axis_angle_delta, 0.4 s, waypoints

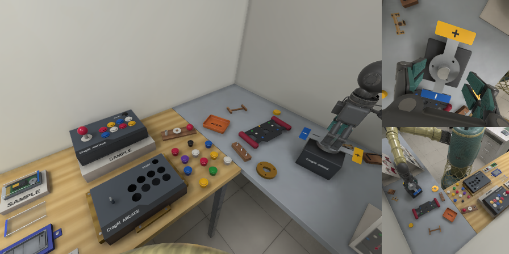R 720 -307 149, 1 0 -100, -93 38 0, 90. Base. Camera 130 28 575, 71 26 -65, 34 -94 0

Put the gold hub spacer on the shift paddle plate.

position: -2.7 4.1 2.3; rotation: 0.31 0.61 -0.73 0.4; gripper: 9.4
base: 0.0 0.0 0.0
